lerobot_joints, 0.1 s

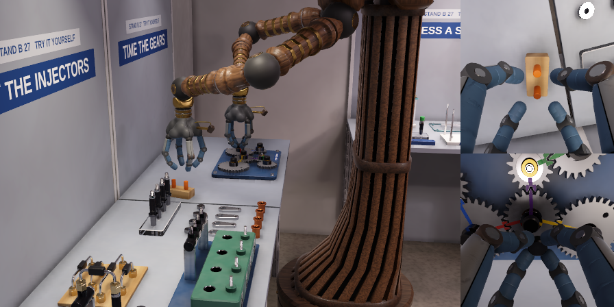R joints 31 81 -121 120 64 -69 51, 479 -52 101, 1 0 -100, 70 71 1, 20, tips 0 -19 177, 20 0 177, 0 21 177, -20 0 177. L joints 63 75 -107 104 71 -77 -13, 624 346 129, 0 0 -100, -51 86 0, 56, tips 0 38 179, 38 0 179, 0 -38 179, -38 0 179. Torso joints 443. Base. Camera 163 2208 742, 15 -95 -29, -99 -15 0
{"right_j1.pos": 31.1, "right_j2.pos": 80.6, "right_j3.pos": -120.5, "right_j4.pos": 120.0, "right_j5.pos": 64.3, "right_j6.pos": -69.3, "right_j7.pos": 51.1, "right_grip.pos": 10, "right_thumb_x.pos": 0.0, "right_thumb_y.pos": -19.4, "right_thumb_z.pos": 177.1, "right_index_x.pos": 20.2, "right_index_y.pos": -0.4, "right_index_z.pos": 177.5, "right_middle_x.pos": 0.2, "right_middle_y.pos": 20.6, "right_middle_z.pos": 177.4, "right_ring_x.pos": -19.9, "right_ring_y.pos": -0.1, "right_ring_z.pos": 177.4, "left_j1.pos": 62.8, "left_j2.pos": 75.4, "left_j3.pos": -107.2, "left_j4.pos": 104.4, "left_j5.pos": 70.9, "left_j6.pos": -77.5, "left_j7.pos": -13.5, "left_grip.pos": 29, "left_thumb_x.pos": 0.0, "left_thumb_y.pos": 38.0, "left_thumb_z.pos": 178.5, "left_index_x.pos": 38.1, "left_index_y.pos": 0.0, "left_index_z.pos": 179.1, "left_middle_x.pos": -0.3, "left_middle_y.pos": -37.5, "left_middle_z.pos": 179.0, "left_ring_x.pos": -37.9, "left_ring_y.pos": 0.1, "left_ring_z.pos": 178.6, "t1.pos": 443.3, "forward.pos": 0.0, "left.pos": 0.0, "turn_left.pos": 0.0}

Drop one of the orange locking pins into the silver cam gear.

{"right_j1.pos": 32.1, "right_j2.pos": 79.2, "right_j3.pos": -123.2, "right_j4.pos": 126.7, "right_j5.pos": 59.8, "right_j6.pos": -71.4, "right_j7.pos": 57.5, "right_grip.pos": 3, "right_thumb_x.pos": 0.0, "right_thumb_y.pos": 2.6, "right_thumb_z.pos": 163.2, "right_index_x.pos": -13.6, "right_index_y.pos": 1.1, "right_index_z.pos": 154.5, "right_middle_x.pos": -1.2, "right_middle_y.pos": -12.4, "right_middle_z.pos": 154.4, "right_ring_x.pos": 13.3, "right_ring_y.pos": -1.6, "right_ring_z.pos": 154.3, "left_j1.pos": 62.7, "left_j2.pos": 75.2, "left_j3.pos": -107.3, "left_j4.pos": 104.3, "left_j5.pos": 70.7, "left_j6.pos": -77.4, "left_j7.pos": -13.5, "left_grip.pos": 29, "left_thumb_x.pos": 0.0, "left_thumb_y.pos": 37.6, "left_thumb_z.pos": 178.5, "left_index_x.pos": 37.5, "left_index_y.pos": -0.3, "left_index_z.pos": 178.3, "left_middle_x.pos": -0.3, "left_middle_y.pos": -37.7, "left_middle_z.pos": 178.3, "left_ring_x.pos": -37.2, "left_ring_y.pos": 0.3, "left_ring_z.pos": 178.1, "t1.pos": 444.9, "forward.pos": 0.1, "left.pos": 0.1, "turn_left.pos": 0.0}
